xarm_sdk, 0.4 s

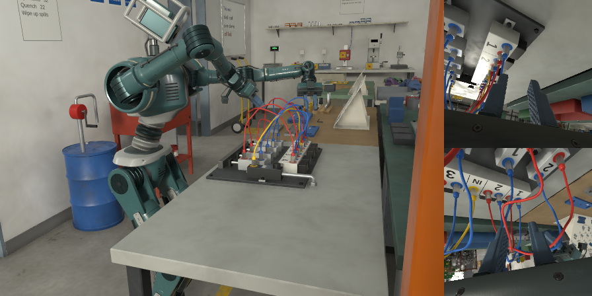R 412 158 234, 51 51 -69, -71 71 0, 29. L 575 410 189, 18 -59 -79, 96 29 0, 28. Base. Camera 836 -1325 469, -36 90 -26, 93 37 -3
right.set_servo_cartesian([412.2, 157.9, 233.6, -179.9, 46.2, -134.8])
right.set_gripper_position(221)
left.set_servo_cartesian([575.5, 409.7, 188.5, -179.8, 38.1, 107.3])
left.set_gripper_position(219)
base.move(0.0, 0.0, 0.0)

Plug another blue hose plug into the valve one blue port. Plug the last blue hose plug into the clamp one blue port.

right.set_servo_cartesian([402.5, 149.2, 320.8, -179.9, 46.1, -134.8])
right.set_gripper_position(466)
left.set_servo_cartesian([576.7, 421.5, 195.5, -179.7, 38.1, 111.0])
left.set_gripper_position(466)
base.move(0.0, -0.1, 0.0)
